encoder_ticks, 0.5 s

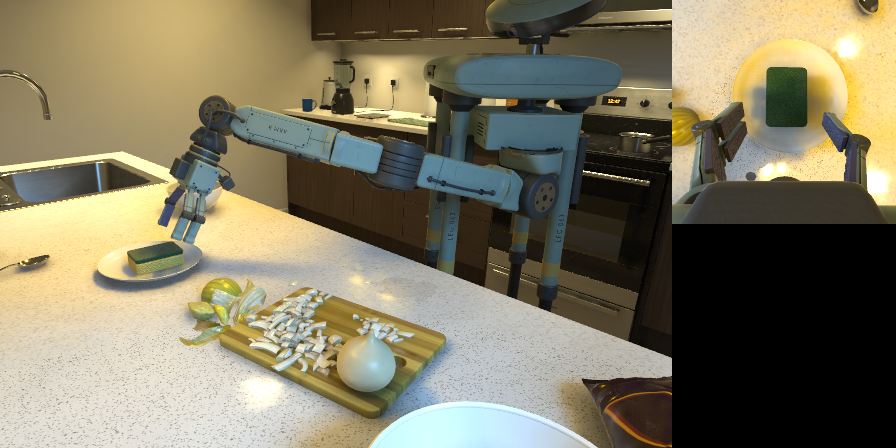R joints 58 105 89 43 102 83 129, 415 -756 77, 30 -38 -88, -77 -64 2, 96. Torso joints 606. Camera 1327 -396 411, -94 -3 -33, -4 100 1
2705,3248,3057,2538,3212,2996,3513,96,606

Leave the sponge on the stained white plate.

2629,3307,3021,2675,3176,3058,3456,104,606
